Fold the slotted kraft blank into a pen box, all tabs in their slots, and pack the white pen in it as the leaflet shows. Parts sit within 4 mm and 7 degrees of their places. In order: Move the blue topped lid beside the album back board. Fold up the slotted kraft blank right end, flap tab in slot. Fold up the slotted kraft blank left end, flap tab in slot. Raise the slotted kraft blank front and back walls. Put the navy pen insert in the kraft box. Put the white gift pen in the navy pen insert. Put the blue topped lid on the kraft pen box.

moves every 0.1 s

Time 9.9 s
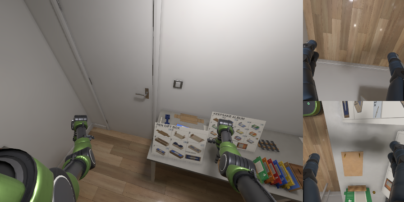C543 R615718350500600500520500598126t500425646i512574647m488574647e584633293 L374718358500600500480500402126t500575645i512426647m488426647e419644302

R500499498 L501499499
hold
hold
L500499498
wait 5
R501501496501499501500t500501500i500499500m500499500 L499501497501498500500t500499500i500501500m500501500
R508510486505494503500t500509500i500491500m500491500 L492511488505491500500t500491500i500509500m500509500
R514521473509487506500t500512500i500488500m500488500 L485522478509482500500t500496501i500502501m500502501
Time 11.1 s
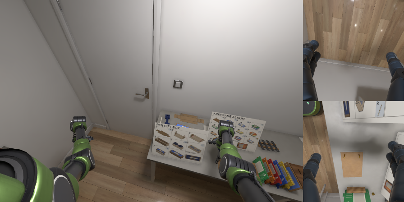C543 R616720347498600503516498599120t500431646i512568647m488568647e584635290 L372721356500600503486503401122t500570646i512431647m488431647e418644300

R514528459512480507500t500511500i500489500m500489500 L481529467512474500500t500494502i500504501m500504501
R507528452512474507500t500510499i500490499m500490499 L482529462513469501500t500496499i500504499m500504499
R494524449510470505500t500510500i500490500m500490500 L487525462513467502500t500498499i500503499m500503499
R481519452508468503500t500503500i500498500m500498500 L492520465512466503500t500499499i500502499m500502499
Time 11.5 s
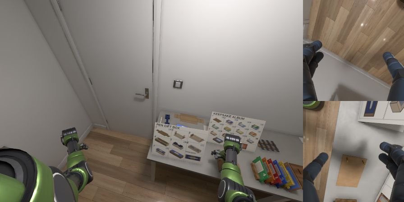C543 R617730333487598514486485598094t500444646i512555647m488555647e581650273 L366730345495598517522518404115t500566646i512434647m488434647e418651289

R466514457505466501500t500502500i500498500m500498500 L497513472511466503500
R456509462502466499500t500501500i500499500m500499500 L500507479510466504500t500495501i500504501m500504501
R447505466500465498500t500506500i500495500m500495500 L503501482509466503500t500499500i500501500m500501500
R442502469498466498500t500501500i500499500m500499500 L505498483508469502500t500496501i500503501m500503501
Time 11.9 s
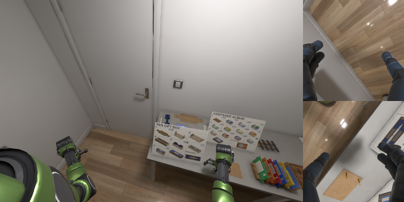C543 R602733320483598510447482583088t500447646i512553647m488553647e568660254 L366733338482595524557530424111t500564646i512436647m488436647e423657277

R439500472498465499500t500504500i500497500m500497500 L504497487506478501500t500501500i500501500m500501500
R437499474497466499500t500500499i500499500m500499500 L503498492t500497501i500503501m500503501
R436499476497466499500 Lt500493501i500505501m500505501
R436499479497466499500t500499500 Lt500492501i500506501m500506501
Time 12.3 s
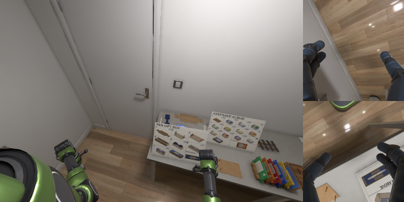C543 R580733311483599499418486555087t500447645i512552647m488552647e558663239 L367732336478594525568533434102t500559647i512440648m488440648e427659273

R437499481498466499500 Lt500503499i500498499m500498499
R438499483498467499500 Lt500506498
R442500485499469498500
R447500487500472499500
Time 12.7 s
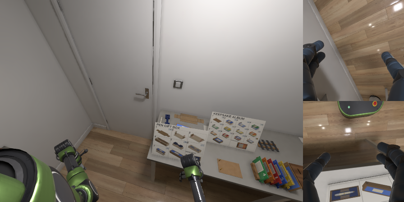C543 R559732305488599491402490519087t500447646i512552647m488552647e556664229 L367732336478594525567533434109t500563646i512438647m488438647e427659273

R454500490501476499500
R462500493502481499500
R476500495501488500500
R489500497
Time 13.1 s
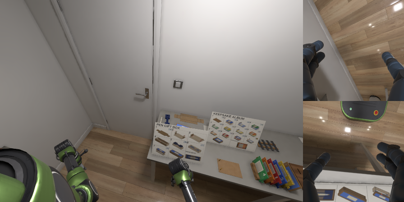C543 R547732303492599490400492498087t500447646i512552647m488552647e557664226 L367732336478594525567533434109t500564645i512437647m488437647e427659273

hold
hold
hold
hold
hold
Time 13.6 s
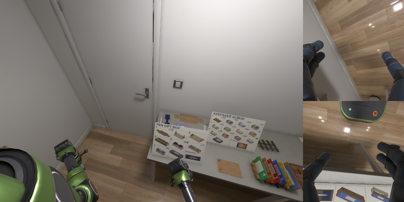C543 R546732303491599489400491497087t500447646i512552647m488552647e557664226 L367732336478594525567533434109t500564645i512437647m488437647e427659273

hold
L501498498
hold
hold
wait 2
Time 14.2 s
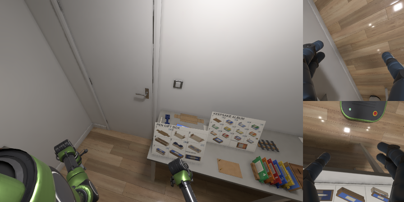C543 R546732303491599489400491498087t500447646i512552647m488552647e557664226 L367732336478594525567533434109t500564645i512437647m488437647e427659273

B504497498
B511490496
B519483493
B526477490
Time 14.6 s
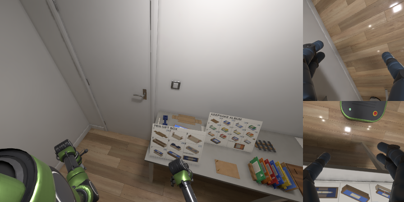C542 R548732304492599490400492498087t500447646i512552647m488552647e558664227 L369732337478594525567533434109t500564645i512437647m488437647e428659273

B532471486
B538466484
B543461483
B546458481
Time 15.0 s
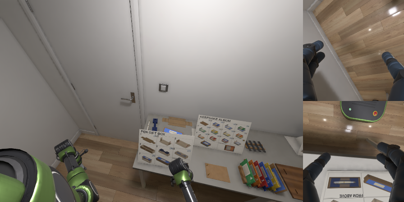C543 R547732303491599490400491498087t500447646i512552647m488552647e555664224 L368732336478594525567533434109t500564645i512437647m488437647e425659270

B548456480
B549455479
B550454479
B549455479
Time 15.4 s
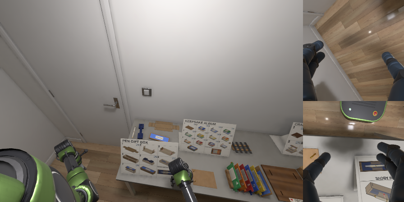C543 R546732303491599489400491498087t500447646i512552647m488552647e554664224 L367732336478594525567533434109t500564645i512437647m488437647e424659269

B547457481
B544461482
B539465484
B534470486
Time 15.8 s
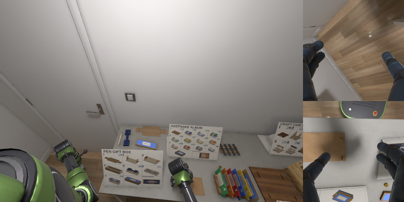C543 R545733302491599489400491498087t500447646i512552647m488552647e554664223 L366732335478594525567533434109t500564645i512437647m488437647e424659269

B527475489
B521481491
B513488494
B506495497
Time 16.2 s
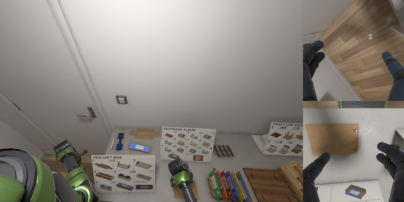C543 R545733302491599489400491498087t500447646i512552647m488552647e555664224 L366732335477594525567533434109t500564645i512437647m488437647e425659271

B506503499
B516510498
B528516497
B539521495
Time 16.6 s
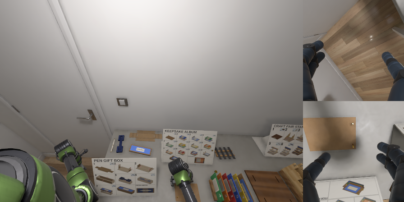C542 R546732305491599490400491497087t500447646i512552647m488552647e558664228 L367731338478594526567534434110t500564645i512437647m488437647e428659274

B546526494
B551528494
B551528494
B547526494
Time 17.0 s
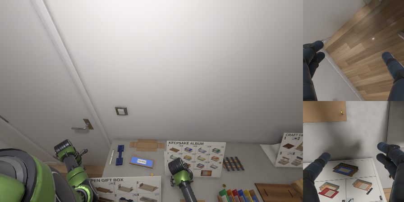C543 R546733302491599489400491498087t500447646i512552647m488552647e558664222 L367733335478594524567533434110t500564645i512437647m488437647e428659268

B540523494
R502498494 B531517496
B520511497
B508505499
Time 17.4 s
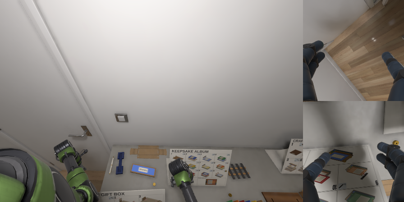C543 R547732301491599489400491498087t500447646i512552647m488552647e558664223 L368732334478594524567533434110t500564645i512437647m488437647e429659269

hold
hold
hold
hold
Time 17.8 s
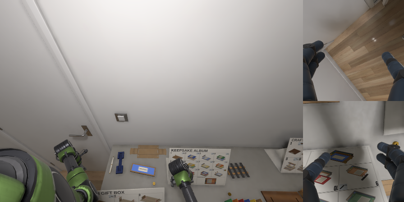C542 R546732303491599490400491498087t500447646i512552647m488552647e557664227 L367732336478594525567533434110t500564645i512437647m488437647e427659274

hold
hold
hold
hold
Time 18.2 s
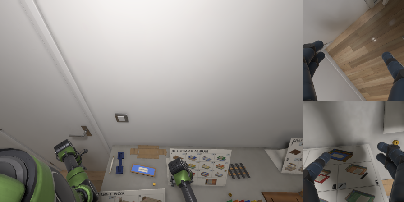C543 R546732303491599489400491498087t500447646i512552647m488552647e557664225 L367732335478594525567533434110t500564645i512437647m488437647e427659272

hold
hold
hold
hold
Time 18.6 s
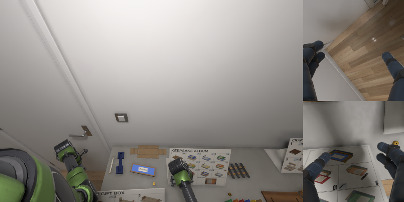C543 R546732303491599490400491498087t500447646i512552647m488552647e557664226 L367732336478594525567533434110t500564645i512437647m488437647e427659273

R484491506501492503500 L520501504498495499500
R467481511501484505500 L540502508497489499500
R452472515502476507500 L558503512498482497500
R446470516501471507500 L566504515501476495500
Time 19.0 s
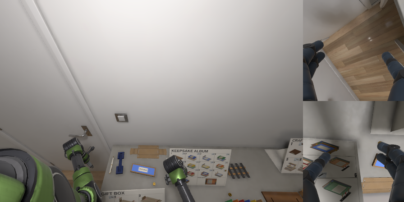C543 R535726307488599489403486478087t500447646i512552647m488552647e557664228 L381733339477595519577530444110t500564645i512437647m488437647e432660271

R443472516500468505500 L569503516503471493500
R441477518499466502500 L570502517505467492500
R443488520499465499500 L569501517505465491500
R445501524499465496500 L569499518506465491500
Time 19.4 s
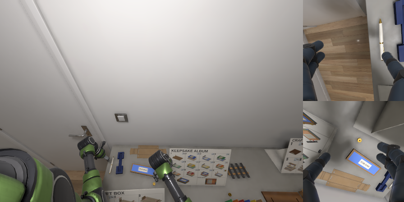C543 R514719314493598483421484441087t500447646i512552647m488552647e551663238 L404734345478596515595525479110t500564645i512437647m488437647e439662266

R449517529500466495500 L569498519506465491500
R452529532502468495500 L569497519505466492500
R455538532504470497500 L565497518505470493500
R457543529506471500500 L560496516505475494500
